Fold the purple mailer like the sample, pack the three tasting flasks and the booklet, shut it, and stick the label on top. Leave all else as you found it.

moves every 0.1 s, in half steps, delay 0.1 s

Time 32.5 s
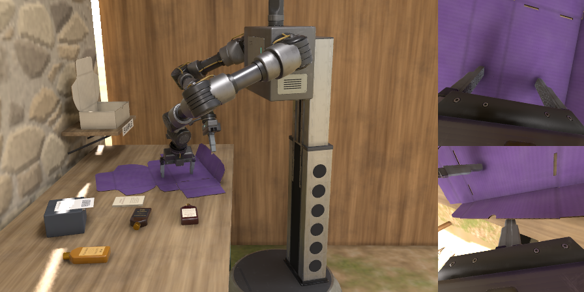C517 R492645707513590459473543586000e456573791 L452659671488590541596500528110e483566593

R482524620489500495500e592478670
R470528614491500497500e589466640
R467524592493500497500
R476518562494500499500
R487510531
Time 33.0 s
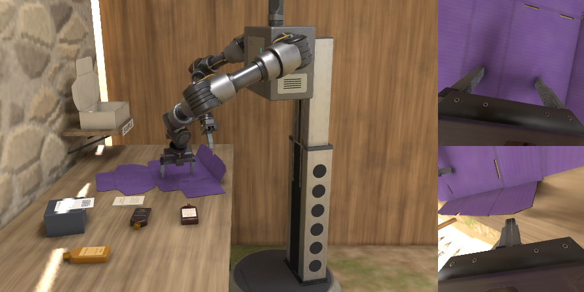C517 R486651733515587452474550583000e476567823 L452659671488590541596500528110e483566593

hold
hold
hold
hold
R491516497
R478528493
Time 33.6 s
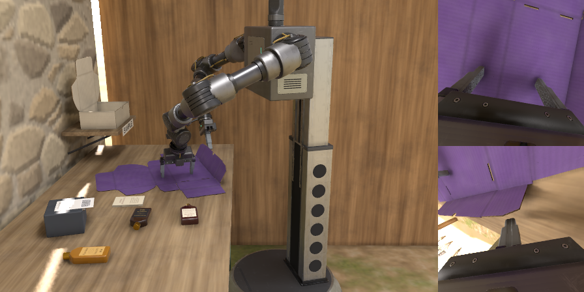C517 R485652733515587452474550583000e477567823 L452659671488590541596500528110e483566593

R463526491
R450514490
R447500492
R450490493
R452480486
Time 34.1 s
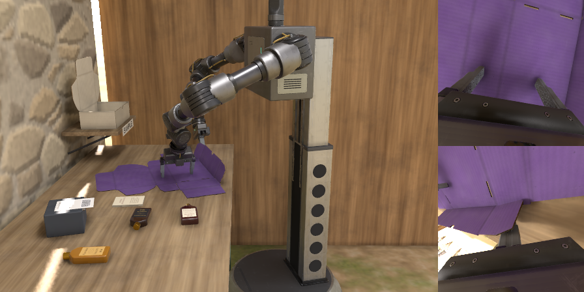C517 R475655731515587452474550583000e473568819 L452659671488590541596500528110e483566593

R456478477
R462478465
R471480457
R483484449e465498458
R494490448
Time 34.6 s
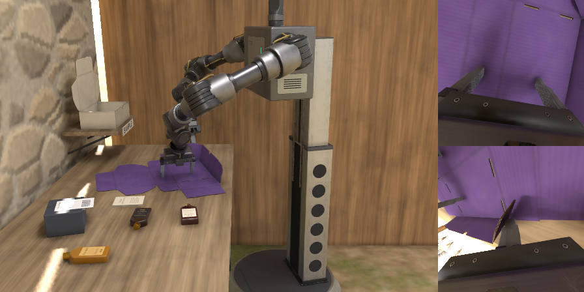C517 R466649722515587453474550583000e465566812 L452659671488590541596500528110e483566593

R505496451
R514500452500500500500
R522504457
R526510463
R531514474
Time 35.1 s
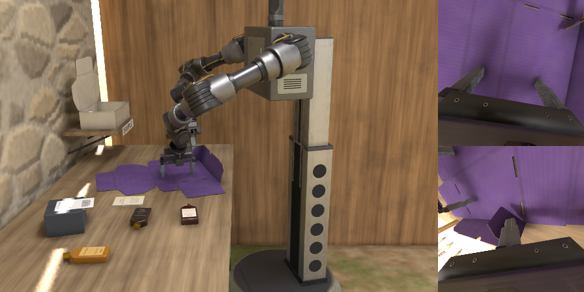C517 R470650711515587453474550583000e461570803 L452659671488590541596500528110e483566593

R533514481
R529514490
R524512493
R516508499
R501502502
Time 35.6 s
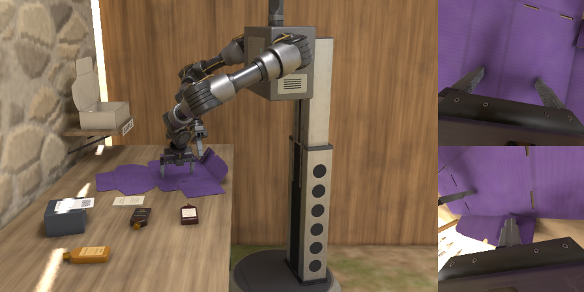C517 R477652708515587453474550583000e462574800 L452659671488590541596500528110e483566593

R478492507
R458484516
R449482532
R453486548 L503510501
R467494563 L503494501
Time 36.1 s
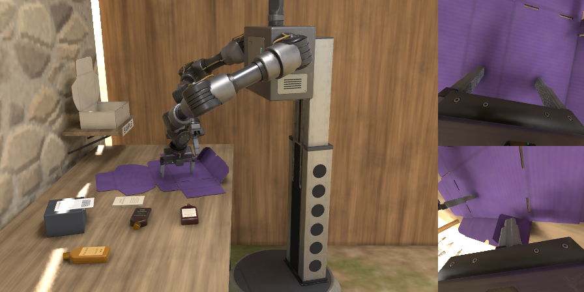C517 R469649714515587453474550583000e462569805 L452659671488590541596500528110e483566593

R484504569 L497476499
R505512564e530484548 L456474491494500499500
R511516555504500502500 L415486480492498498500
R472516545519500507500 L390496475491496497500
R424512537536500510500 L390500475491496497500
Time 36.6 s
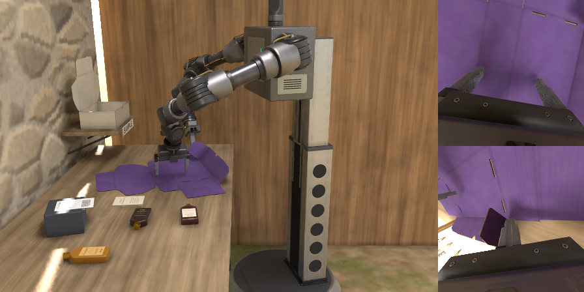C517 R466652729513589457473545585000e467565815 L439655668489592537596500529110e479561599

R391506517542500513500 L413500479492498498500
R387504504541500511500 L447504485494498499500
R389502492537500512500 L478514493
R390502487534500511500 L494524499
R391510481528500510500e449486385 L503530501
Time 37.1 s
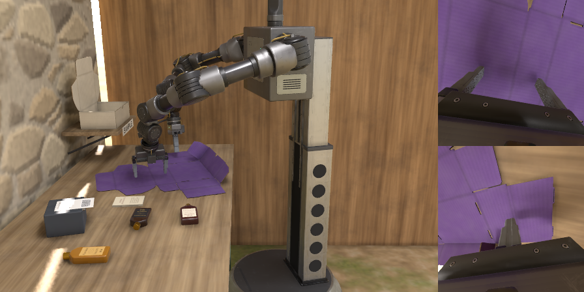C517 R441653731505599485470516594000e452560793 L426657665490594533595499530110e476561610

R397518475524500508500e460490387 L502528499
R418522475516500506500 L499518498
R442520478511500505500
R469514490
R487506494
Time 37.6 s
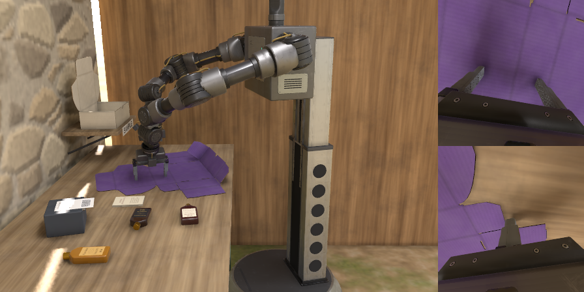C517 R422657726500600500470500595000e446560773 L426659665490594533595500530110e476562611

hold
hold
hold
hold
R494504499
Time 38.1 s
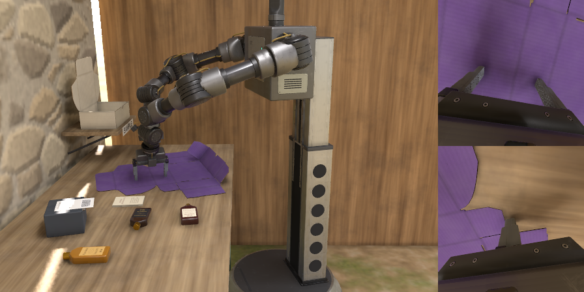C517 R421657726499600500470500595000e446560773 L426659665490594533595500530110e476562611

R493504500
R494504499
hold
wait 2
R496510498
R498516497501500497500
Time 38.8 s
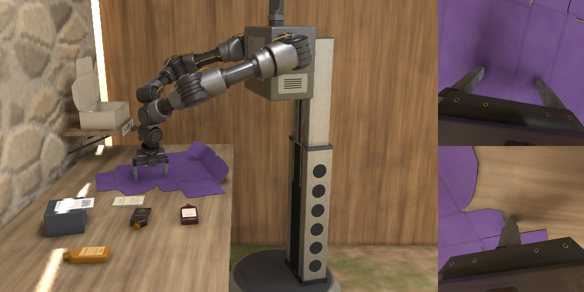C517 R420658726499600500470500595000e446560772 L426659665490594533595500530110e476562611

R498518497
R498514497
R499510491
R502504484
R503494483
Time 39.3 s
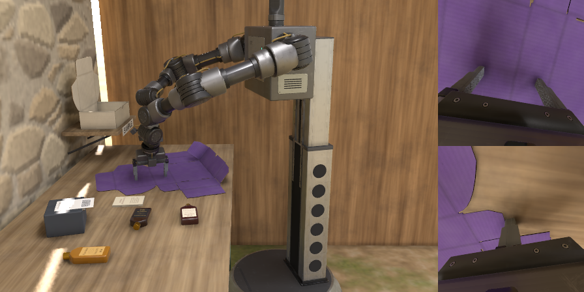C517 R421660724500600501470499595000e446562770 L426659665490594533595500530110e476562611

R501484487
R500476486
R501472483
R503470479
R503470476
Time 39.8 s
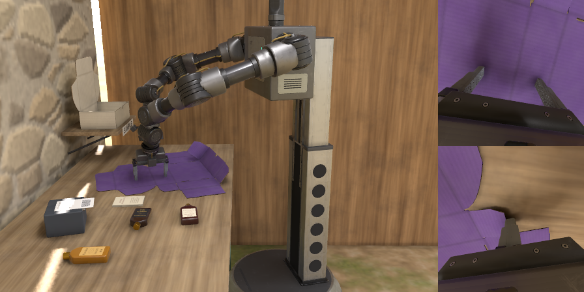C517 R421654723500600502470498596000e445558770 L426659665490594532595500530110e476562611

R506470469
R507472464
R510476454
R512486449
R514498442
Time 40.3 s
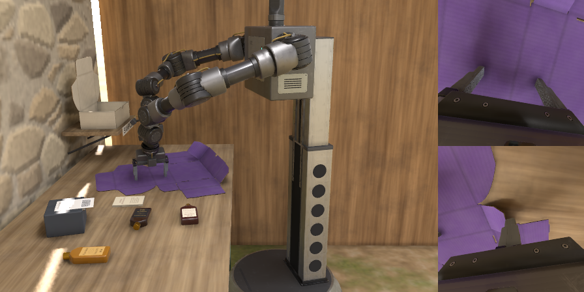C517 R423646718500600502471498596000e444554766 L426659665490594532595500530110e476562611

R517508438e497498459
R513506443e495486453
R513506448e497490452 L501518497
R512514453 L500518500
R509524460
